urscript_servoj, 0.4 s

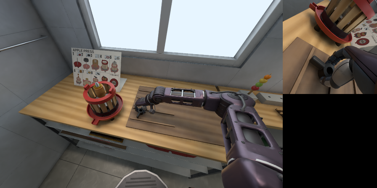R joints 80 39 -97 106 73 -43 9, 479 -14 34, -1 0 -100, 47 88 0, 29, tips 13 17 104, 20 58 105, 5 60 105, -8 34 50, -18 33 45. Torso joints 603. Base. Camera 133 -5 527, 71 -3 -70, -4 -100 0
servoj([1.3960, 0.6732, -1.6906, 1.8429, 1.2821, -0.7486, 0.1591])
rq_move(162)
set_thumb([0.013, 0.017, 0.104])
set_index([0.020, 0.058, 0.105])
set_middle([0.005, 0.060, 0.105])
set_ring([-0.008, 0.034, 0.050])
set_little([-0.018, 0.033, 0.045])
set_torso([0.603])
set_base([0.000, 0.000, 0.0000])

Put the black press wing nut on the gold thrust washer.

servoj([1.4659, 0.6901, -1.6489, 1.8863, 1.3381, -0.8169, 0.1780])
rq_move(208)
set_thumb([0.014, 0.034, 0.100])
set_index([0.019, 0.050, 0.103])
set_middle([0.005, 0.051, 0.102])
set_ring([-0.008, 0.035, 0.048])
set_little([-0.017, 0.034, 0.044])
